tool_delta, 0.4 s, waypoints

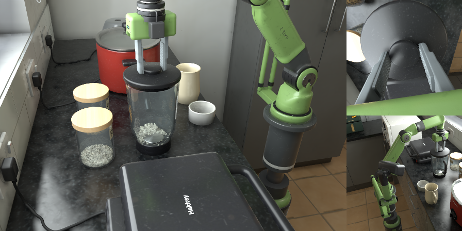R -46 312 740, 1 100 0, 92 0 40, 50. Camera 547, 1 52 86, 100 -2 0

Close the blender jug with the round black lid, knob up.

R500500522500500500490
